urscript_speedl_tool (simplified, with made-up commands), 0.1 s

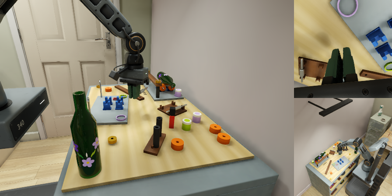R -46 219 584, 0 100 0, -92 0 40, 6. Base. Camera 317, 0 37 93, 100 -1 0

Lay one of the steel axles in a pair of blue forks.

speedl(in_tool([0.074, 0.142, 0.014, 0.02, 0.00, -0.67]), a=5)
rq_move(255)
set_base([0.000, 0.000, 0.00])
